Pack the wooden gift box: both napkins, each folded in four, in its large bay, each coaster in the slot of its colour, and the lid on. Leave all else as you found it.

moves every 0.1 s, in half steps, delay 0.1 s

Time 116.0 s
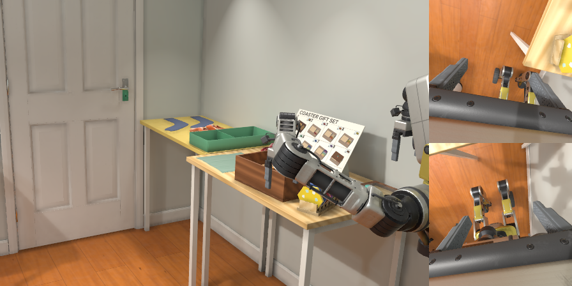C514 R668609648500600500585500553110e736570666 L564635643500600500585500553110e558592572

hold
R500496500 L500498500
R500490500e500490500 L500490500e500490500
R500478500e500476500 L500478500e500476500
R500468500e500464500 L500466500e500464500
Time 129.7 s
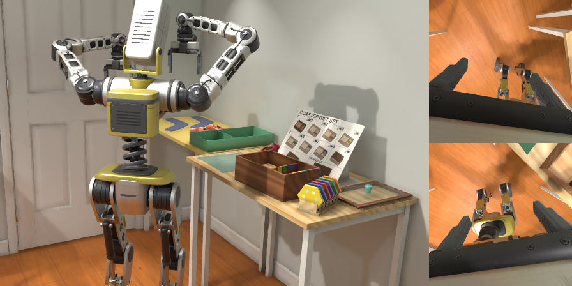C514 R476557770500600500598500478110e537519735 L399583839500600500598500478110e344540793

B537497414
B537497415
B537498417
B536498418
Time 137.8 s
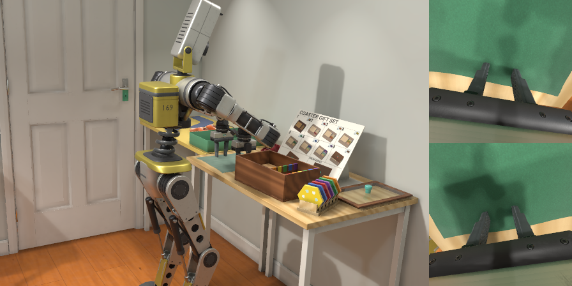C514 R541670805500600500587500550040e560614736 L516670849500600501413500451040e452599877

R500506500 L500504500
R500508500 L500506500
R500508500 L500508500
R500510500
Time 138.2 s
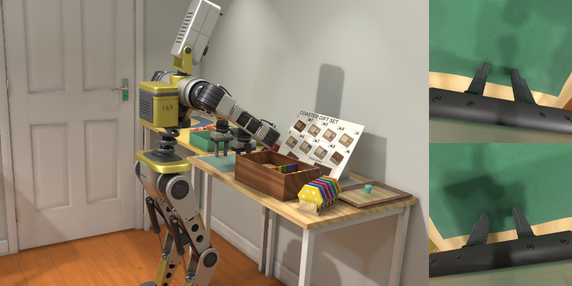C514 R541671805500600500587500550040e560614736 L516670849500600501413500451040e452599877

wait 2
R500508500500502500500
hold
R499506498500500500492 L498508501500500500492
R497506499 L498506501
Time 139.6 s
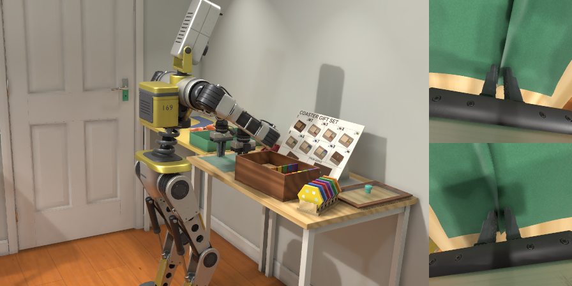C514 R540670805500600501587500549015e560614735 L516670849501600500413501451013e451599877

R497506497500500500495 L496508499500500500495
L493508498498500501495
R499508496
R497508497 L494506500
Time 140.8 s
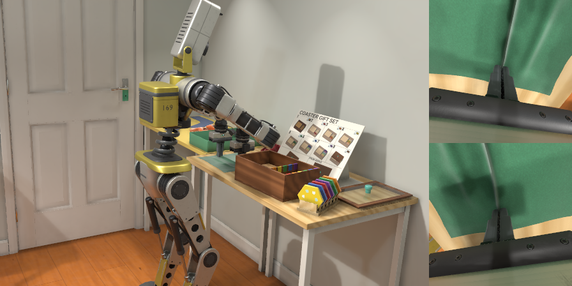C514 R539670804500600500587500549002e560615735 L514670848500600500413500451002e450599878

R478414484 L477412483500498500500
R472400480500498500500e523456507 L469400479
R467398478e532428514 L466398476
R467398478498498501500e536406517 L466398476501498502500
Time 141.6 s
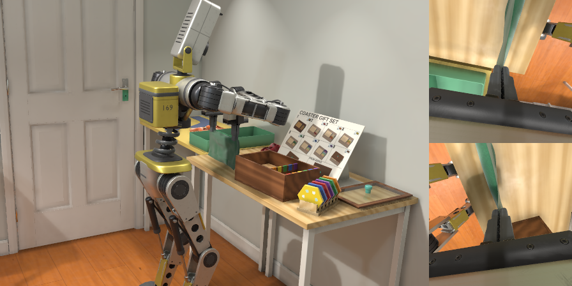C514 R531637798500600500586499551002e570590738 L505636842500600501414500449002e445587881

R548556528 L548558528
R553562530 L551562531
R555562531 L554560532
R556560533 L556560533
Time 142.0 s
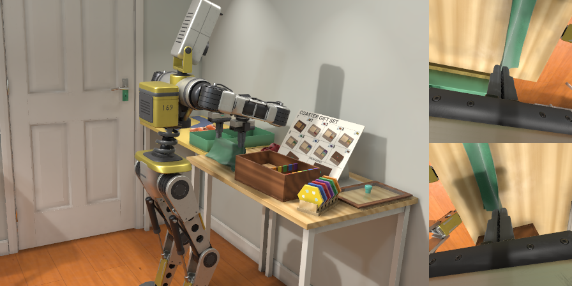C514 R539647803500600500586500551002e569593738 L514647847499600500414499449002e450590880

R556560533e487528511 L556562533
R556560533 L556562533
R554558532 L555558531
R548552528 L548552528
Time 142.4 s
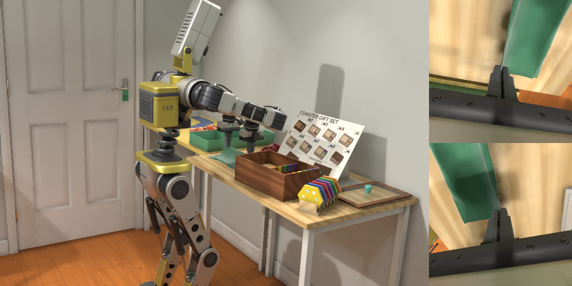C514 R553661811499600500586501551002e566600741 L527661855499600500414499449002e460597876

R540542522502500499510 L540544524501500497510e531510487
R529526515 L529526517
R518512510500500500523 L519510512499500498521
R512500509 L513500506
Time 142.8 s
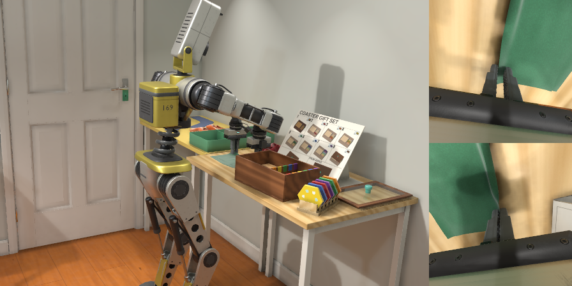C514 R560669815499600500586501551002e564601744 L534669859500600500414500449012e465599874

R508496506 L508498506
R505496502 L505496502502500499500
R501496502 L503496501
R501484502 L500484500
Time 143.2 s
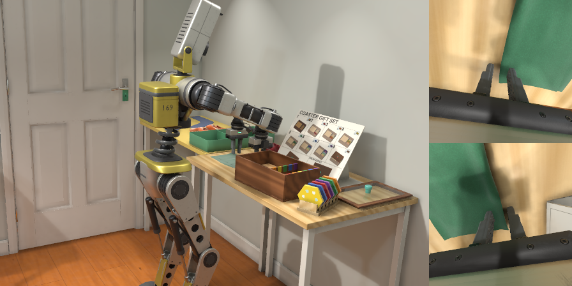C514 R562668816499600500586501551025e563601745 L536668860500600500414500449025e467599874

R498470501502502499500 L500470500
R490454497502510499500 L502454499498508501500
R477446495504520501507 L507446495494522500506
R457452492509542501500 L514452491489542500500
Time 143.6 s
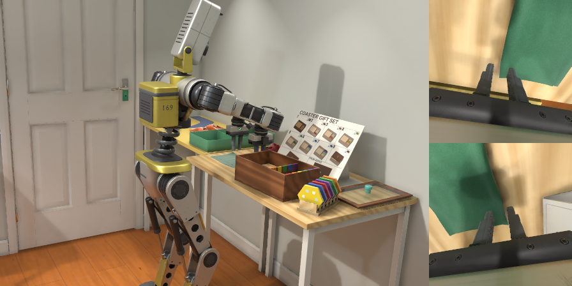C514 R561663816500600501588500548025e565599744 L536663860500600500413500451025e466597875

R438466488511560502505 L517466488487560498510
R430476486513570502500 L519474483485570499500
R429478491513574502503e499516485 L520478478485572499503
R429486497513574502500e492518501 L517486471485572501500
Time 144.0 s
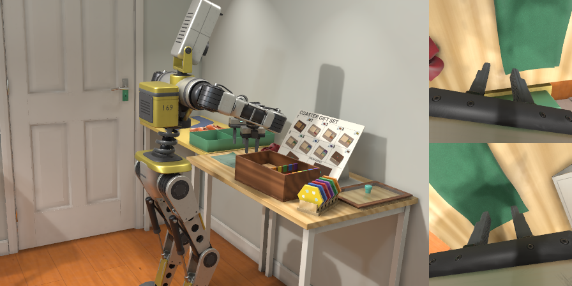C514 R547654814502599510600498504040e566601738 L540654857498599489400498496040e471593874

R434494504511574500500e483522519 L513494464487574500500
R435504514508574499500 L510504456490574501500
R438510522506576498500 L509510448494574502500
R440516527504576499500 L507516440496574501500
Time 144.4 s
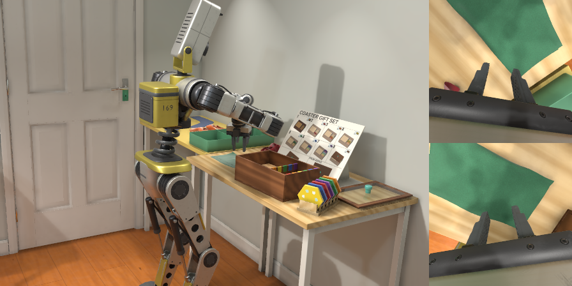C514 R533653815509598515588499452040e561607745 L543653849490598484412499548040e479594870

R443520531502572499500 L504520439496572501500e539502474
R454518527502558499500 L504518450496558501500
R468512518502542499500 L505512465498540501500
R484508508502522499500 L500508481500520500500
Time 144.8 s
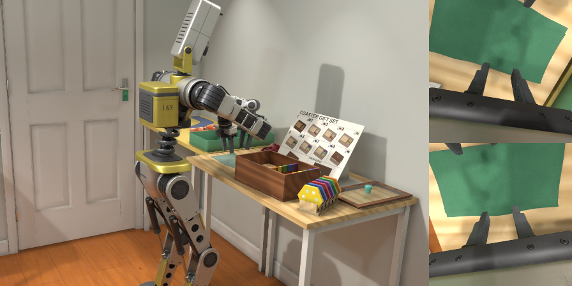C514 R523656821516598511559499419040e552611754 L544656838483598488441500581040e485594866

R495502504 L500504494500506500500
hold
hold
R502522495 L506520498
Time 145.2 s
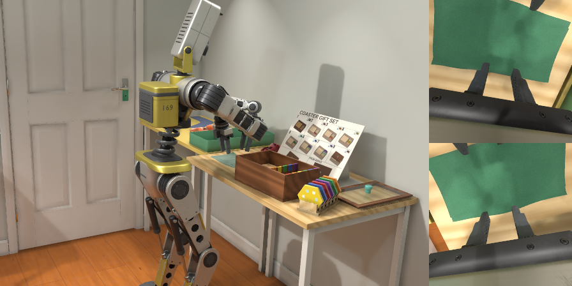C514 R521657822518598510550500414040e549612756 L544657836481598489449500586040e486595864

R502542489500498500500 L510542499500498500500
R504554488 L510552499
R502550493500498500500 L508550497500498500500
R501538497 L504538499
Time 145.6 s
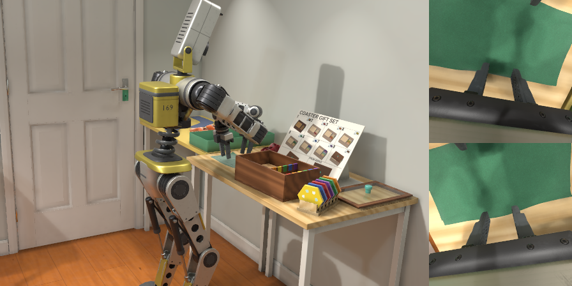C514 R522664820517598510551500414040e549615753 L546664835481598489448500585040e488598862

R500524500 L500524500
L500510500
R500502500
R500500500
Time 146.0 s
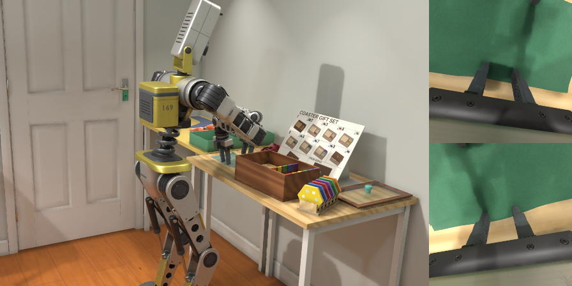C514 R522670820517598510552500414040e548617752 L546670835481598489448500585040e488601860

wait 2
R500502500 L500504500
R500504500500500500492 L500504500500500500493
hold
R501506497500500500494 L499506498500500500490
L499506498
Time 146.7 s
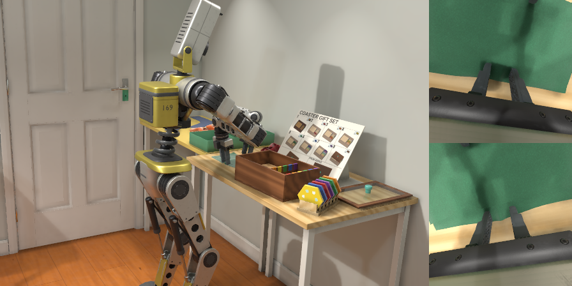C514 R522670820517598510552500414027e548618751 L546670835482598489448500585028e488601860

R503506497498500501494 L501506497501500502492
R502506495
R502506495500500500494 L499506498500500500494
R503506497 L499508498
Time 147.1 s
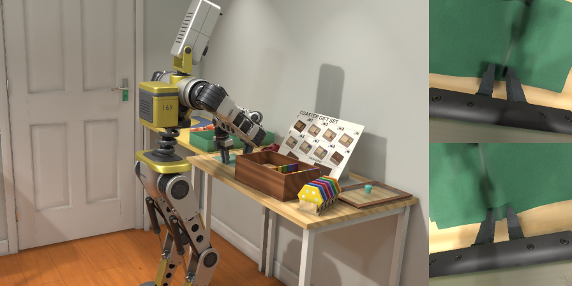C514 R522670819517598510552500414015e549618751 L547670835482598489448500585015e489601860

R503508497498500501494 L499506498500500500495
hold
R502506495498500501495 L501506497501500502495
L501506497501500502495
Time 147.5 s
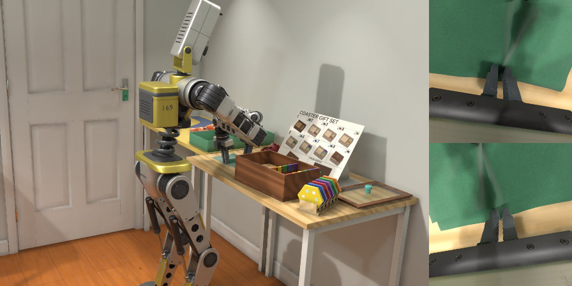C514 R522670819517598510552500415009e549618751 L547670834482598489448500585010e489601860

R502506495 L501506497
R503506497
R505506496 L501506497
R504506494
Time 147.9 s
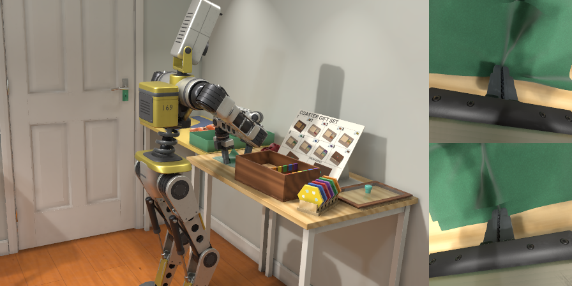C514 R522670819517598510552500415002e549618750 L547670834482598490448499585002e490601859

L501506497
hold
hold
hold
